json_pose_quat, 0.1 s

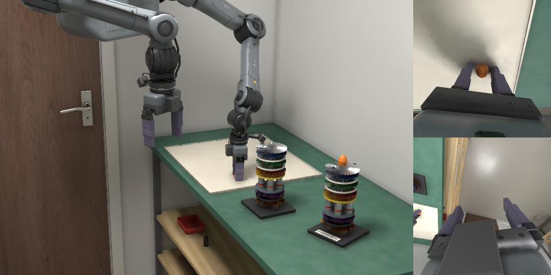R 464 -266 356, 0 0 -100, 0 -100 0, 94. L 296 302 20, 0 0 -100, 72 -69 0, 44. Base. Camera 1518 -1387 893, -59 73 -33, 78 63 0
{"right": {"position": [0.464, -0.266, 0.356], "rotation": [0.000, 1.000, 0.000, 0.000], "gripper": 0.094}, "left": {"position": [0.296, 0.302, 0.020], "rotation": [0.000, 0.919, 0.394, 0.000], "gripper": 0.044}, "base": [0.000, 0.000, 0.000]}

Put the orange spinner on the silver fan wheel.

{"left": {"gripper": 0.004}}
